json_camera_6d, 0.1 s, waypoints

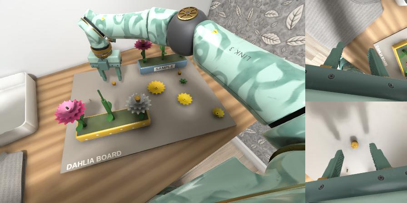R -178 -105 556, 1 59 81, 100 -2 1, 56. L -399 129 145, 0 58 81, 47 -71 52, 52. Base. Head -24 54. Camera 1225, 0 -59 -81
{"right": {"position": [-0.178, -0.105, 0.556], "rotation": [-0.020, -0.805, 0.593, 1.000, -0.019, 0.008], "gripper": 0.056}, "left": {"position": [-0.399, 0.129, 0.145], "rotation": [-0.880, -0.386, 0.276, 0.474, -0.713, 0.516], "gripper": 0.052}, "base": [0.000, 0.000, 0.000], "head": [-0.419, 0.942]}

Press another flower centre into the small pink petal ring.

{"right": {"position": [-0.181, -0.105, 0.560], "rotation": [-0.022, -0.810, 0.586, 1.000, -0.020, 0.010], "gripper": 0.053}, "left": {"position": [-0.399, 0.129, 0.145], "rotation": [-0.880, -0.386, 0.276, 0.475, -0.713, 0.516], "gripper": 0.052}, "base": [0.000, 0.000, 0.000], "head": [-0.416, 0.941]}
